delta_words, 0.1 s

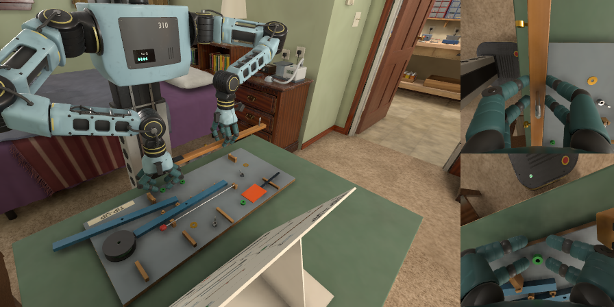R -200 486 546, 0 100 0, 92 0 39, 23, tips 19 -20 109, 19 19 109, -19 19 109, -19 -19 109. L -9 431 762, -1 100 0, 68 0 -73, 18, tips 19 18 131, 19 -17 131, -19 -17 130, -19 17 131. Base. Camera 1274, 2 54 84, 100 -3 0

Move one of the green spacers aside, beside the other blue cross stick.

R right 0 tipaway 0 close 10t500505500i500495500m500495500r500505500 L right 0 tipaway 0 close 15t500489496i500519492m500518492r500481493 B500500500
